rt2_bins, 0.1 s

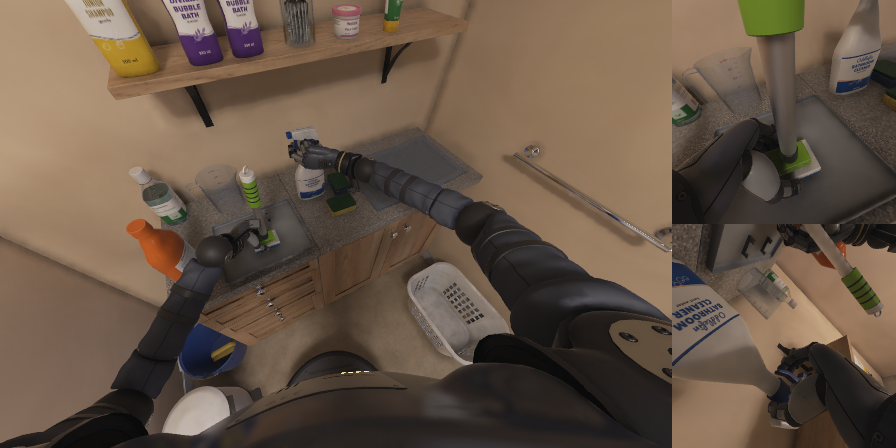R 741 -20 1090, 94 33 8, -33 95 -1, 45, tips 15 17 124, 25 75 125, 7 80 125, -10 43 56, -22 42 51. L 535 152 900, 12 -40 -91, -95 -30 1, 48, tips 16 -14 124, 21 -78 125, 4 -77 126, -12 -77 121, -28 -89 109. Base. Head -10 54. Camera 123 -12 1511, 58 -10 -81, -17 -99 0

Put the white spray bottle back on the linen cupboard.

0 128 128 126 128 128 128 173 128 126 129 128 129 129 128 129 128 128 128 128 128 128 128 128 128 127 128 128 128 167 128 131 130 128 126 129 128 127 128 128 128 128 128 128 128 128 128 128 128 128
